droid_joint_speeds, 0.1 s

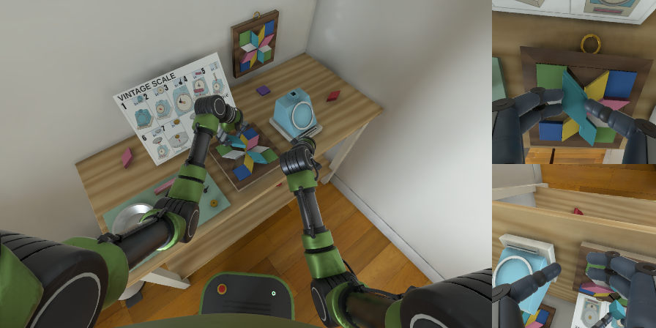R joints -17 1 108 -39 -63 -115, 593 -140 891, 42 7 -91, -73 62 -29, 33, tips 0 -26 130, 12 25 131, -12 25 131. L joints -7 24 81 28 -74 136, 657 95 878, 3 -1 -100, 63 -78 3, 27, tips 0 22 129, 12 -22 130, -12 -22 131. Torso joints 630. Base. Camera 102 5 1621, 51 4 -86, 7 -100 0

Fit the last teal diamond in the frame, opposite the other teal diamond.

[0.00, 0.00, 0.00, 0.00, 0.00, 0.00, 0.74, 0.000, 0.000, 0.000, 0.000, 0.000, 0.000, 0.000, 0.000, 0.000, -0.01, -0.01, 0.00, 0.00, 0.01, 0.00, 0.90, 0.000, 0.000, 0.000, 0.000, 0.000, 0.000, 0.000, 0.000, 0.000, 0.000, 0.000, 0.000, 0.00]
